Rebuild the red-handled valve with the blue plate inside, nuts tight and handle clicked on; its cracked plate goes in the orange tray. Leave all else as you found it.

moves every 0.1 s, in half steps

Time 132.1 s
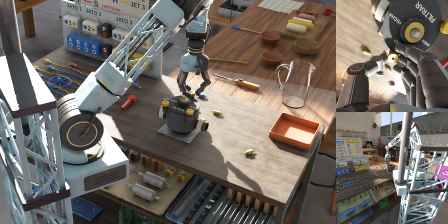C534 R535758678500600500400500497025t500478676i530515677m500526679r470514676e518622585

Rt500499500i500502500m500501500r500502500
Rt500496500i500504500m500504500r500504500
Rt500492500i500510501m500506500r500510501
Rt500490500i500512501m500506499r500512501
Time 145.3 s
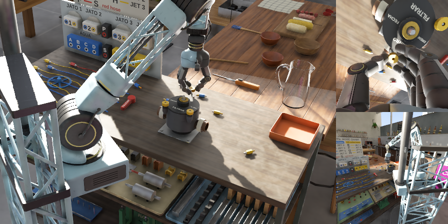C534 R535754678500600500400500501023t500479676i530516677m500525679r470515677e520622582

Rt500508498i500499500m500488497r500499500
hold
Rm500488496
R497492500t500513495i500496499m500484495r500496499
R493478501t500516493i500495498m500482494r500495498
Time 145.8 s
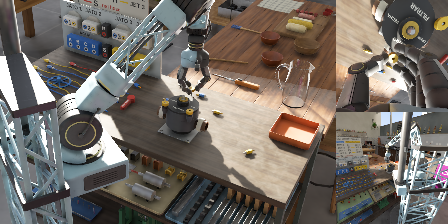C534 R535753678500600500400500501022t500480676i530514676m500526679r470513676e520622581

R474472505500514500500t500517493i500494498m500481494r500495498
R452474511500532500500t500515494
R431490518500554500500i500498500m500479493
R416504520499570499500t500512495
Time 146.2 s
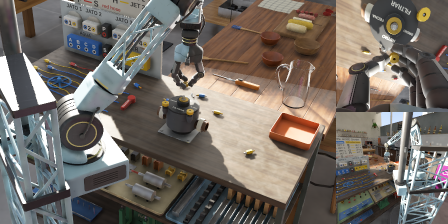C534 R526749680500600500402500521021t500483675i530509675m500527680r470509675e513617584

R416518520499580499500t500511496i500501500m500480493
R422526520500582500500t500510497i500502501m500481494r500501501
R428532518500582500500t500509497m500482494
R433536515500582500500m500481494
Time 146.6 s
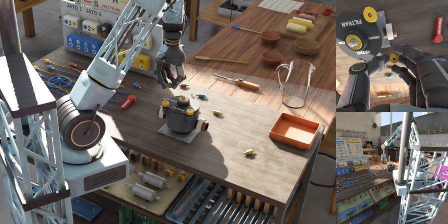C534 R510754684500600500429500571022t500482675i530510675m500527680r470510675e501613594

R436542515500582500500t500508497i500501500m500483494r500501500
R442546515503584500500t500507498i500502501m500484495r500502501
R446554514501584499500t500506498
R448562512500584500500m500483495r500502501
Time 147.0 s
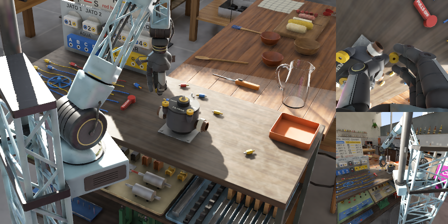C534 R498763687500600500480500598022t500481676i530512676m500527680r470511676e492613605

R452570511500584500500t500506498i500501500m500485495
R460582508501582499500t500505498i500502500r500502500
R467586507501574499500
R479582504501552499500t500506498e488538559
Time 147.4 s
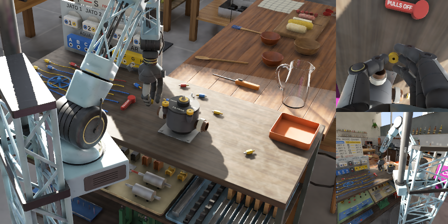C534 R489780688500600499536501593022t500480676i530513676m500525679r470513676e484618619

R493566501501530499500t500506498i500499500m500490497r500499500e498534544
R499546499503512500500t500502499i500499500m500497499r500499500e503524528
R497528500t500500499m500501500r500499500
R500512500t500499500i500501500m500501500r500501500
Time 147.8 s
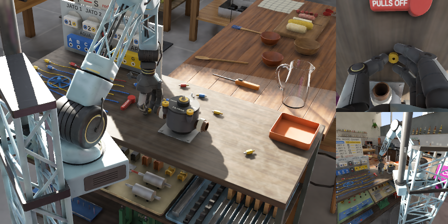C534 R488790689500600500549500587024t500479676i530513676m500527679r470512676e484624626

R501504499500500500500t500499500i500502500m500501500r500502500
Rt500499500i500503500m500501500r500503500
Rt500496500i500504500m500504500r500504500
Rt500492500i500509501m500507500r500510501
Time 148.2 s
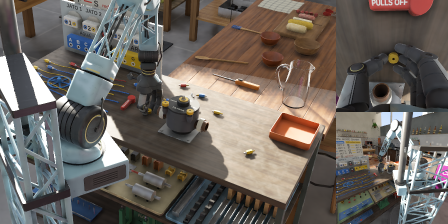C534 R488791689500600500549500587027t500477676i530515676m500527679r470515676e484624626

Rt500489500i500513501m500510499r500513501
Rt500492500i500512501m500510499r500512501
Rm500508499r500508501
Rm500503500
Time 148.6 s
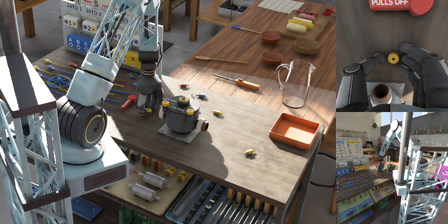C534 R488791689500600500549500587046t500468676i530528678m500537678r470528678e484624627

R500492500m500498500
R500476500m500495500
R500452500500504500500m500494500
R503428497500514500500m500495500
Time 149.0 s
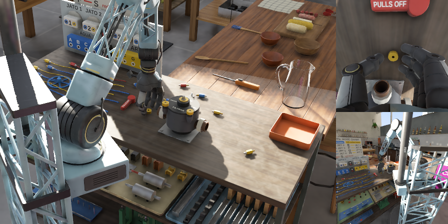C534 R488786689500600500550500587044t500467676i530529678m500534678r470529678e483621624

R509406492500534500500m500496500
R517390480500564500500
R526386469500590500500
R537394458500608500500
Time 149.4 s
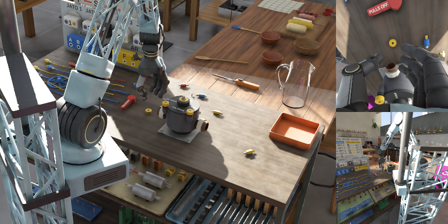C534 R491766685500600501580499561040t500467676i530529678m500531678r470530678e475609611

R547408451499614501500
R553422443499616501500
R560436436499614501500
R563450430497614500500
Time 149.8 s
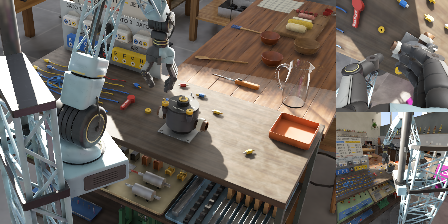C534 R502749674500600501599500485040t500467676i530529678m500531678r470530678e466600598

R569462427497614500500
R572474422499616499500
R576486417499614499500
R579504412499608499500
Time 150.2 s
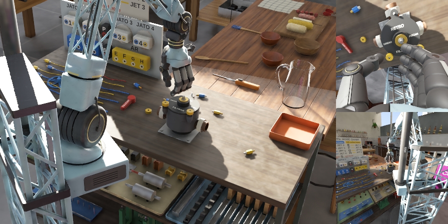C534 R516743659500600501557501418040t500467676i530529678m500531678r470530678e463596591

R577522419499596499500
R563538433499576499500
R543546452499552499500
R523546475499524499500
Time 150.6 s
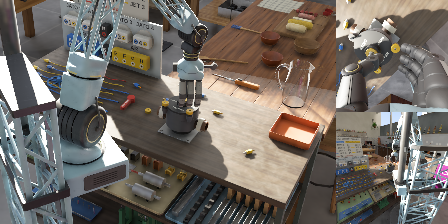C534 R529750646500600500504500400040t500467676i530529678m500531678r470530678e467598593

R510536490
R501518499500500500500
hold
hold
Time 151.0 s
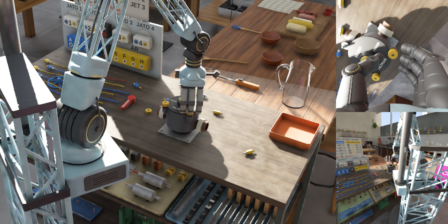C534 R531754644500600500501500400040t500467676i530529678m500531678r470530678e470600596

R501512499e510504502
R503524500t500502500i500499500m500499500r500498500
R503526500t500506500i500496500m500495500r500495500
R501516501t500509500i500492500m500492500r500492500
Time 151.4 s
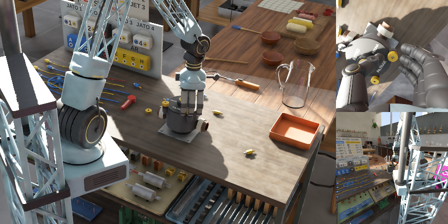C534 R531758644500600500501500400037t500469676i530528678m500529678r470528678e472601597

Rt500511500i500490500m500490500r500490500
R501502499t500505500i500495500m500494500r500495500
R501500501t500506500i500496500m500502500r500495500
Rt500504499i500499500m500497499r500498500
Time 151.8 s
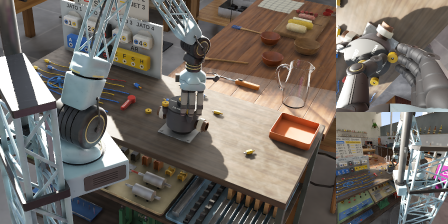C534 R531759644500600500501500400025t500477676i530521678m500525679r470520678e472601598

Rt500513495i500495498m500492497r500494498
Rt500520491i500491497m500485496r500491496
R500500500t500522490i500490496m500483495r500490496
R500500500500494500500i500492498m500482495
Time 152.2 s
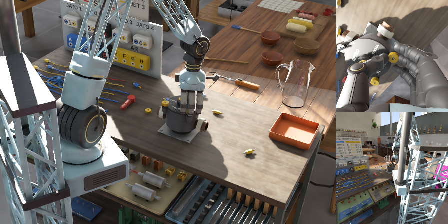C534 R531759645500600500501500400022t500481675i530513675m500527678r470511675e472602598

R500500497500462500500r500496499
R499500496500426500500m500479494r500497500
R497500494500404500500t500519492i500498500r500498500
R497500494500398500500t500518493i500499500m500480494r500499500
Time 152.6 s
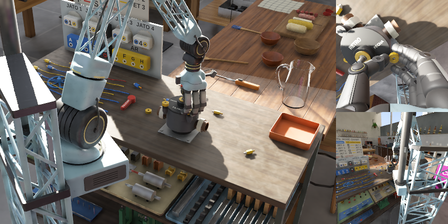C534 R531759645500600500542500409021t500482675i530508674m500527679r470507674e475601596

R497500494500396500500t500516493i500501500m500481494r500501500
R499500496501396501500t500515494m500482495r500502501
R500500494501398501500t500513495i500503501m500483496r500503501
R500500494500398500500m500483495
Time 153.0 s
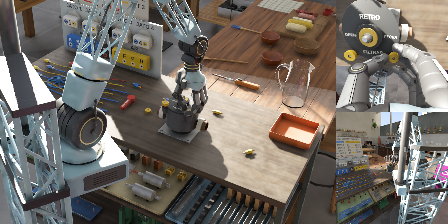C534 R530759644500600500591500459022t500482675i530509674m500527679r470508675e479601590

R501500496500398500500t500512495
R501502496499396501500
R501502496500398503500t500511495i500501500m500484495r500501500
R503502497500398503500e533504471
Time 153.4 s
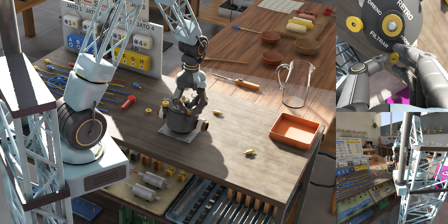C534 R530759643500600500596500529022t500481675i530511675m500527679r470510675e483601586

R503502497501398501500
R503502497500398500500t500514495i500499500m500483495r500499500
R501500499500398500500t500517494i500498500m500482495r500498500
R503502500499398501500t500517493m500481494
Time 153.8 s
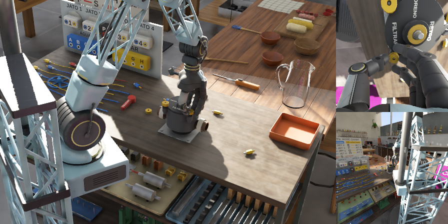C534 R530759643501600500553500585022t500481675i530510675m500526679r470510675e488601580

R503502500499398501500
R503502503499396501500t500514495m500484496
R503502503501394501500t500512495i500502500m500485496r500501500
R503502503501394501500t500510497i500503501m500486497r500503501e540512466
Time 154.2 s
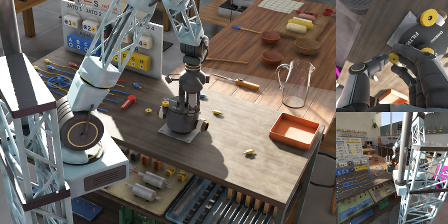C534 R531759643500600500484500599022t500481675i530510675m500526679r470508675e494603575

R501502504500394500500t500509497i500503501m500487497
R501502504499392501500t500508497i500503501m500486496r500503501
R500502503499392501500
R500502503499394501500
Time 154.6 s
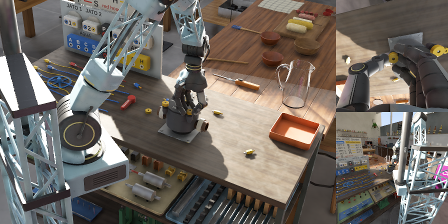C534 R532758643500600500421500561022t500480676i530513676m500526679r470512676e502605569

R499502504500394500500t500510496
R499502504501396501500t500512496i500499500m500486496r500499500
R499502501501406501500t500513495e544526462
R499502501500424500500t500509497m500491497
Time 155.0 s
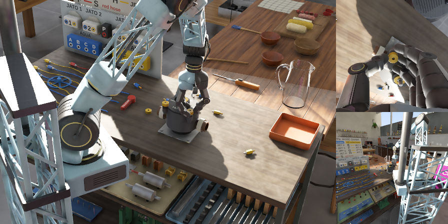C534 R532758644500600500400500494022t500480676i530513676m500525679r470511676e510609562

R497502503500452500500t500502499i500501500m500498499r500501500
R496502501499478501500t500499500m500500499
R497502500t500499500i500502500m500501500r500502500
Rt500499500i500502500r500502500
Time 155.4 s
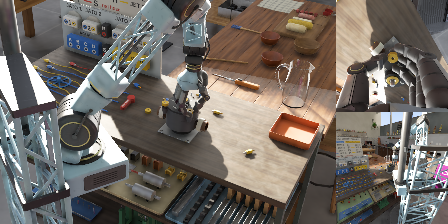C534 R532758644500600500404500472025t500478676i530514676m500526678r470512676e513611560

Rt500499500i500502500m500501500r500502500
Rt500496500i500504500m500504500r500504500
Rt500492500i500510501m500506500r500511501
Rt500488499i500513501m500507499r500514501
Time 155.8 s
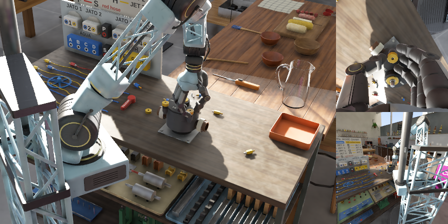C534 R531759644500600500404500473035t500473676i530520677m500531679r470519677e513612560

Rt500493500i500511502m500504500r500512502
R501492499500520500500i500507501m500501500r500508501
R500480497501550499500m500499500
R499474499501580499500m500497500
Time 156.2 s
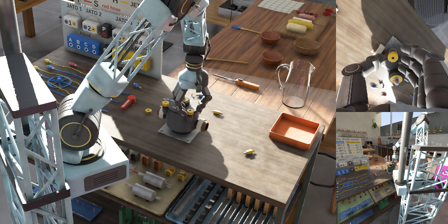C534 R532756644500600500400500495042t500467676i530529678m500533678r470529678e510610561

R497478497500598500500m500497500
R499486499500606500500
R499494499500606500500
R496498499500604500500
